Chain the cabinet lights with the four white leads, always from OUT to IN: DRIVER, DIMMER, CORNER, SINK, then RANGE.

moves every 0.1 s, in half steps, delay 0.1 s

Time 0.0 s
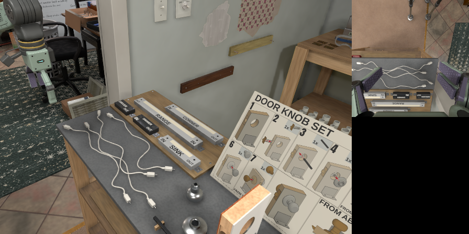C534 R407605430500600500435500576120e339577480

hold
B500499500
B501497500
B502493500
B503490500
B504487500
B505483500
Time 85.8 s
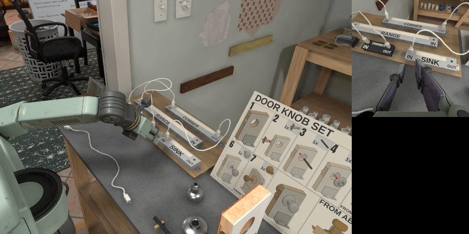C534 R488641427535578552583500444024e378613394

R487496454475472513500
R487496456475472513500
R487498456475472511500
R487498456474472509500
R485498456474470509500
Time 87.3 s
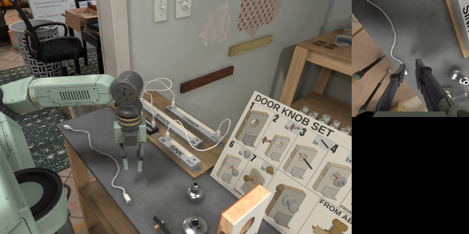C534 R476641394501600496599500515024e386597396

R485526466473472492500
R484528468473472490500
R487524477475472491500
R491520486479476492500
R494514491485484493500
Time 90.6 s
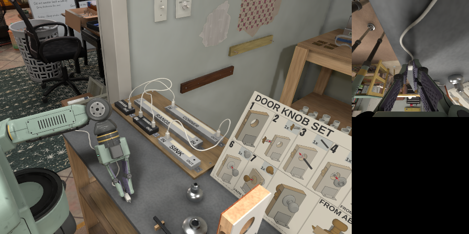C534 R471656384531581451584500554012e368626385

R527456508529518516500
R531458507531520517500
R535460507532520515500
R537464510532520513500
R539468510532518511500
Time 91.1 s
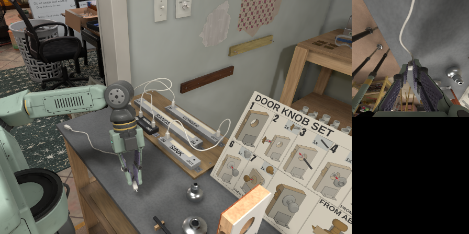C534 R478646385514594468591500541012e383605396

R543474511530518511500
R547478512533520509500
R547484512535520509500e570446517
R545490512535518507500e572474526
R546494514534518505500e575484524
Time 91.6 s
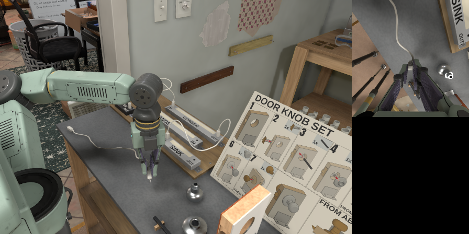C534 R490639388500600499597500523012e401588402

R546500514534520505500e567476514
R548502512536520504500e568482515
R547504512536520502500e568496517
R546506514535520501500e563494511
R546506516535518501500e557478500
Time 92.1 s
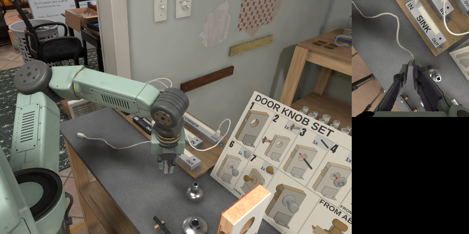C534 R502639392498595530600500506012e419584407

R544506515535518499500e554490503
R543506517535520497500e551510511
R541508519536520495500e543506507
R538508522534520495500
R537508526534520495500e526504503
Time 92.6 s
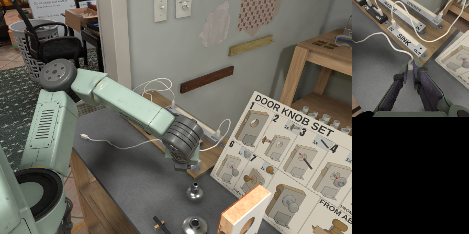C534 R514641396506581558599500489012e433583408

R530510533532518495500e516524514
R523512538530516492500e504522511
R514508540522512494500
R510506541513508497500
R508504539
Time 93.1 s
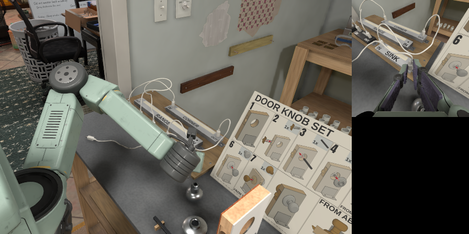C534 R521643405520562576597500474012e437586410

R508502528
R504500517
R502500509
hold
hold
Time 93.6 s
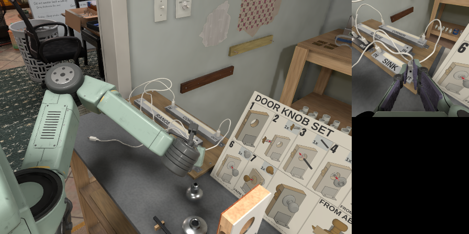C534 R523643412522561577596500473012e434587410

R500500500
hold
R500502500
R500510500
R502516500
R502518500
R500518500
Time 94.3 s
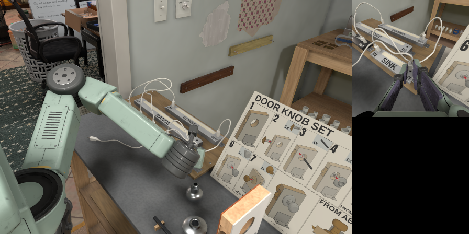C534 R523646412522560577596500472012e434588410

R500522500
R500526500
R500532500
R500532500
R500530500
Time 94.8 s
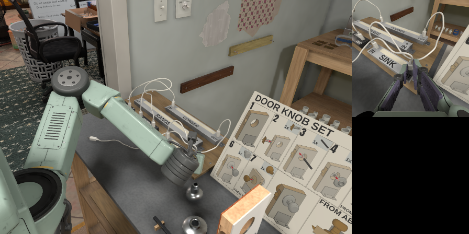C534 R523650412522558578596500473012e436590411

hold
R500530502
hold
R500528502
R500518502
R500508502
R500502502
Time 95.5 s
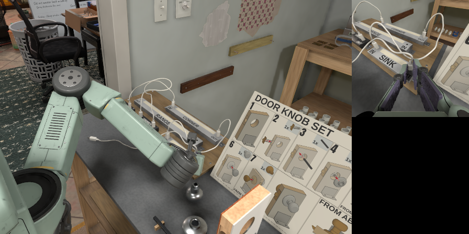C534 R523650412522558579596500473012e437590411

R500498500
R500498500
hold
hold
R500498500500500500512
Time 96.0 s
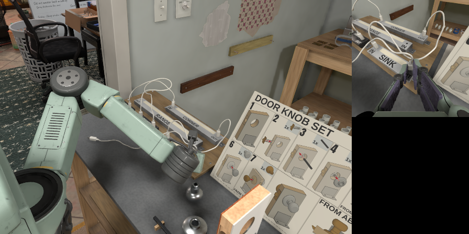C534 R523649412522560577596500472012e435590411

hold
hold
hold
hold
hold
R497496495
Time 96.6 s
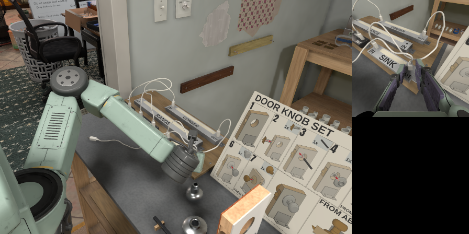C534 R523649412522560577596500472024e435590411

R495490487
R486480479500502500500
R471470471496506501500
R455468480489512504500
R443476498482520506500e381528491
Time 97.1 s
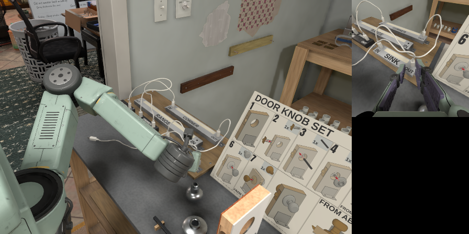C534 R519644407524562575595500469024e432588410

R437484517478526510500e356552484
R436490529477528511500e356560474
R436494533477528511500
R438496532479528512500
R438496532479528512500
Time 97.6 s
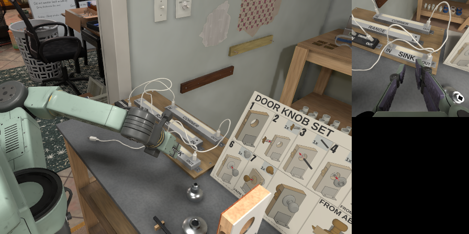C534 R504641411532576557587501450024e398599405

R438496532481528514500
R438496534480528516500
R438498534482528519500
R440498534482528519500
R440500532484528519500
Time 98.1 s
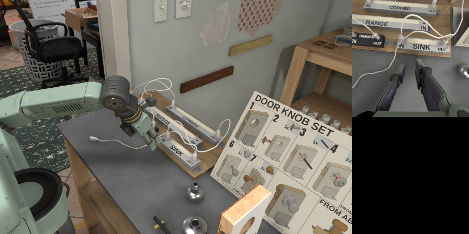C534 R486640421532590531570500428024e380609395

R440500532485528521500
R440500532485528521500
R442498533487526522500
R440500532487528522500
R442502531489528524500e504474499
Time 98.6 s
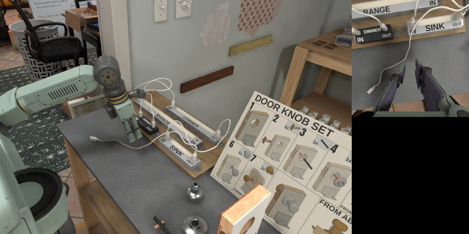C534 R472639429522597513551500414024e378611393

R442504531491528525500e508450493
R442504531493528525500e506442489
R443506529493526525500e507442487
R440508530493528525500e510448490
R442510531495528525500
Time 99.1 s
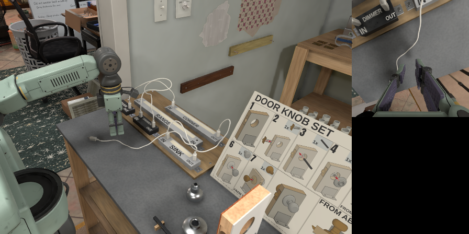C534 R455641437500600500526500403024e379600392

R443514529497528526500
R445518527499528524500
R448520526499528524500
R452524523500526527500
R459526520503526525500
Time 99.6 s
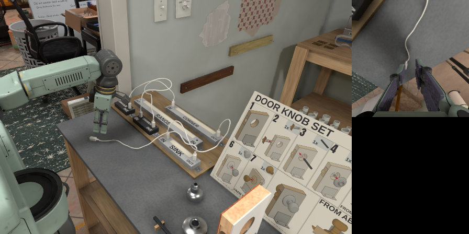C534 R441644444480598499503500400024e381596392

R468524516503526523500
R479518510502522519500
R489512506501514515500
R496506501501506506500
R498502500502502502500
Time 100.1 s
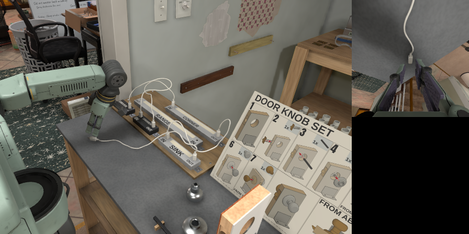C534 R434650448462592506483500402024e383594392

hold
hold
R502514500501502513500
R502528498505506526500
R506534499507508532500
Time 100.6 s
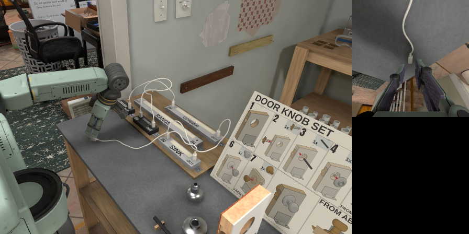C534 R434651448459591508481500402024e384594393

R505532497507506532500
R502524498504504521500
R502514500
R500504500
hold
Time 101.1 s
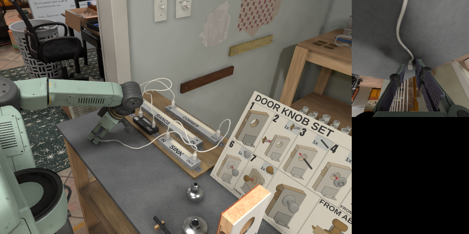C534 R435658447441580514477499403024e392593398

hold
hold
R500502500500500500476
hold
hold
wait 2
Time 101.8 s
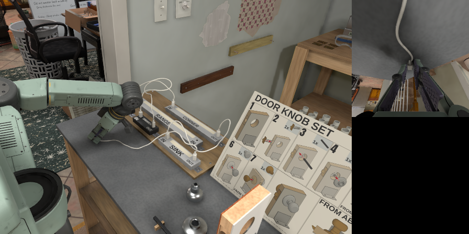C534 R435658447441580514477499403013e391593398

hold
hold
hold
hold
hold
R508484500501500496500
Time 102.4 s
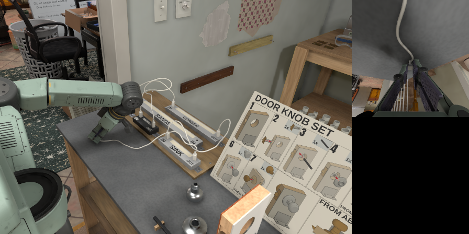C534 R435658447441580514477499403012e391593398

R520462500500502492500
R535434499496506481500
R547418498492508470500
R558412498489508465500
R564412497488508463500
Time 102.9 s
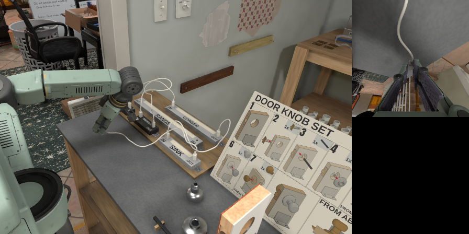C534 R440648447450585514474500403012e391589396

R572418499488508463500
R574426497489508465500
R582434497489510465500
R588442498487510465500
R594452500485508464500
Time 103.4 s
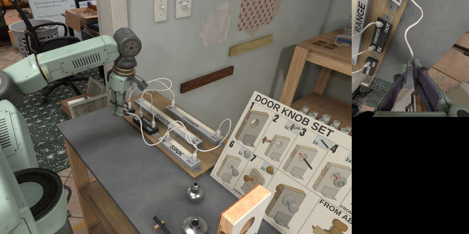C534 R458627446481598507467500406012e395587398

R597462498485508464500
R601474497487508465500
R603482497487510465500
R602494499485510464500
R602502499483508464500
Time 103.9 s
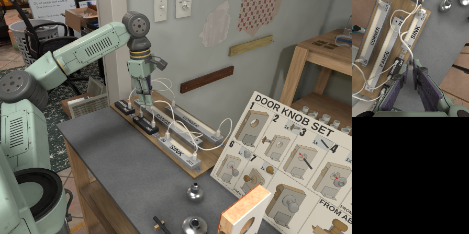C534 R483616446513599494460500409012e406592406

R605514498483508464500
R603528497483508466500
R597548498483508466500
R586564500483508466500
R565578502483508466500
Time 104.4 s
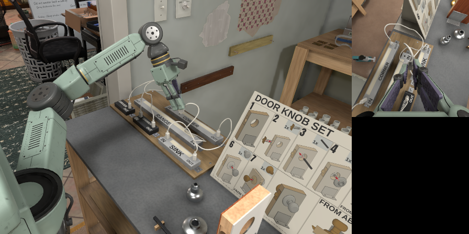C534 R510619445541588477452499412012e418606414

R547586502481508465500
R528582502480508467500
R516566501483506472500
R506542501488504481500
R500524500492504488500
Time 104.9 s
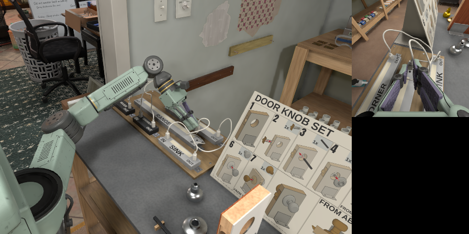C534 R524640445563565459445500416012e420631416

R500508502
hold
R500500500
hold
hold
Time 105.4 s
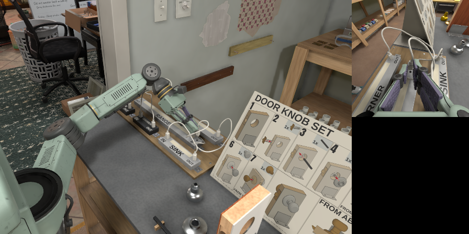C534 R524644446566560455444500417012e420635415

R500508500
R498516500
R498520500
R500520500
R500522500
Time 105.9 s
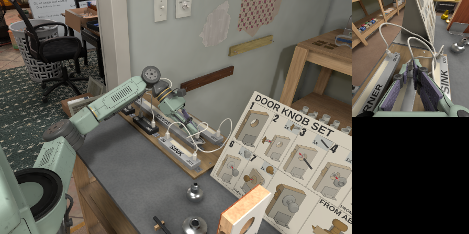C534 R524647446566560455444500417012e420637415

R500526500
R500532500
R500536500
R500530500
hold
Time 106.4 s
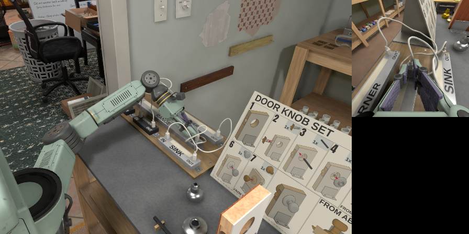C534 R524650446568559455444501417012e419640415

R500530498
hold
R500528498
R500518498
R500506498
R500502498
R500498500
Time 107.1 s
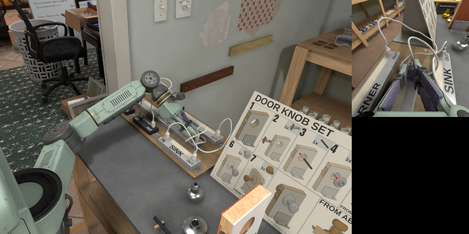C534 R524650446567559455444501417012e419639415

hold
R498498500
hold
hold
R498498500500500500528
hold
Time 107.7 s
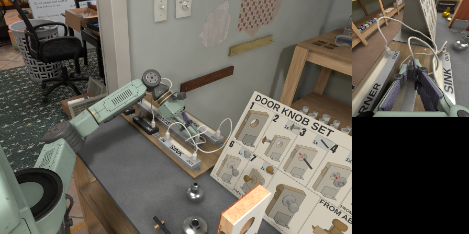C534 R524650446566560456444501417012e419639415

hold
hold
hold
hold
hold
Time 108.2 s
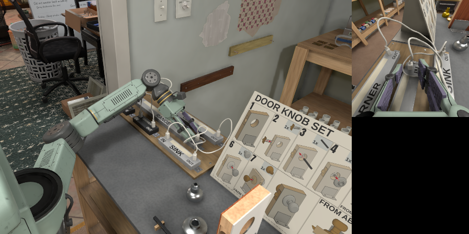C534 R524649446566560456444501417040e419638415

hold
R495494503
R485482511
R472460518502500502500
R462434525503500507500
R462416525509500514500
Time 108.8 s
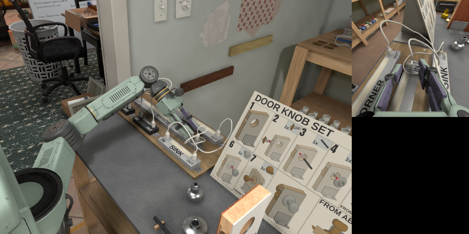C534 R521646448566561456444500417040e419636415

R472412518515500524500
R481416514520500529500
R488432510520500531500
R493452505517500526500
R498470502511500517500
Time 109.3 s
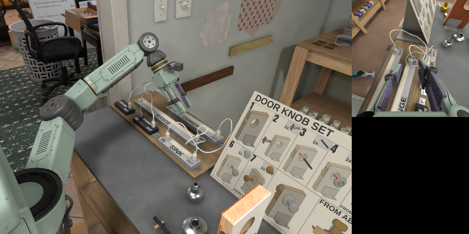C534 R514624453552578465444500417040e423613416

R498486502507500508500
hold
R500500500
hold
hold
